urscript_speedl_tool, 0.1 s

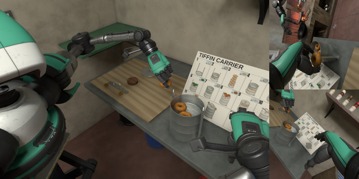R 221 428 320, 14 92 36, 34 -39 86, 96, tips 15 -12 123, 21 106 124, 4 106 125, -13 107 122, -28 104 102. L 85 476 668, 41 91 7, -15 -1 99, 31, tips 15 -15 124, 15 -77 125, 7 -44 64, -10 -43 57, -22 -41 52. Base. Camera 706, -6 60 80, 99 10 0

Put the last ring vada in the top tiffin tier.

speedl(in_tool([0.000, 0.000, 0.000, 0.00, 0.00, 0.00]), a=5) # right
rq_move(0) # right
set_thumb([0.000, 0.000, 0.000]) # right
set_index([0.000, 0.000, 0.000]) # right
set_middle([0.000, 0.000, 0.000]) # right
set_ring([0.000, 0.000, 0.000]) # right
set_little([0.000, 0.000, 0.000]) # right
speedl(in_tool([-0.154, -0.157, 0.066, 0.00, 0.00, 0.00]), a=5) # left
rq_move(212) # left
set_thumb([0.000, 0.000, 0.000]) # left
set_index([0.000, 0.000, 0.000]) # left
set_middle([0.000, 0.000, 0.000]) # left
set_ring([0.000, 0.000, 0.000]) # left
set_little([0.000, 0.000, 0.000]) # left
set_base([0.000, 0.000, 0.00])
